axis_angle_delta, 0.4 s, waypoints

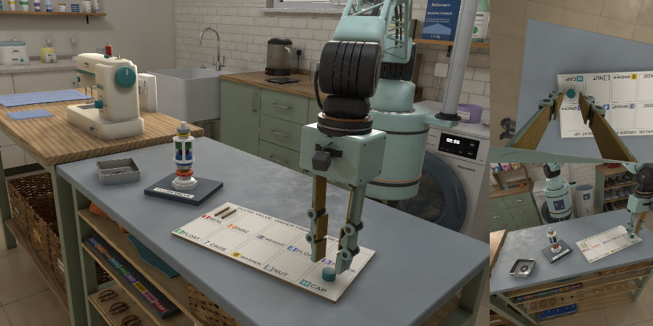R 950 443 61, 0 0 -100, 5 -100 0, 41. Camera 1529 843 477, -63 -70 -33, -75 66 3

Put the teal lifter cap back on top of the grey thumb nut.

position: 0.0 0.0 -2.5; rotation: 0.49 -0.09 -0.87 0.1
